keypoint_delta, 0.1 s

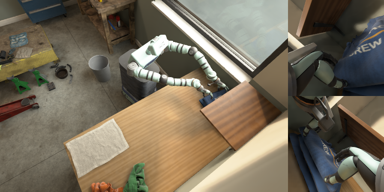R 642 1264 694, 41 87 -29, 71 -50 -50, 56, tips 13 5 105, 18 74 105, 3 74 105. L 801 1264 760, 41 87 -29, -71 50 50, 56, tips 13 -5 104, 18 -74 105, 3 -73 105. Base. Camera 1342, 2 88 48, 100 -3 0

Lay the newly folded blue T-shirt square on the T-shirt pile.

R500503500t500500500i500500500m500500500 L500502501503497498496501502t500500500i500500500m500500500 B500500500
